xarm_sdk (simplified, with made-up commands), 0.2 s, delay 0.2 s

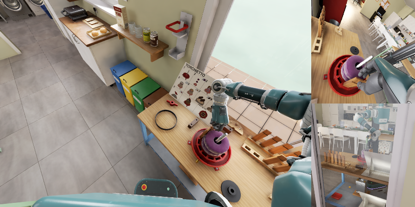R 432 -312 219, 0 2 -100, -99 -12 0, 15, tips 15 30 125, 24 58 127, 6 62 125, -10 43 56, -22 41 51. Base. Camera 127 -1 821, 58 4 -81, 6 -100 0
arm.set_servo_cartesian([431.6, -312.1, 218.5, 179.9, 0.9, -82.8])
arm.set_gripper_position(133)
arm.move_thumb(14.8, 29.8, 124.8)
arm.move_index(23.9, 58.0, 126.9)
arm.move_middle(6.5, 61.6, 124.6)
arm.move_ring(-9.7, 42.6, 56.3)
arm.move_little(-22.2, 41.1, 51.1)
base.move(0.0, 0.0, 0.0)

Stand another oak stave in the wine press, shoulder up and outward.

arm.set_servo_cartesian([472.3, -367.7, 233.3, 180.0, 1.0, -53.6])
arm.set_gripper_position(226)
arm.move_thumb(15.2, 25.9, 124.3)
arm.move_index(23.2, 66.9, 125.4)
arm.move_middle(6.5, 67.4, 125.1)
arm.move_ring(-9.7, 40.4, 64.9)
arm.move_little(-21.2, 39.6, 58.3)
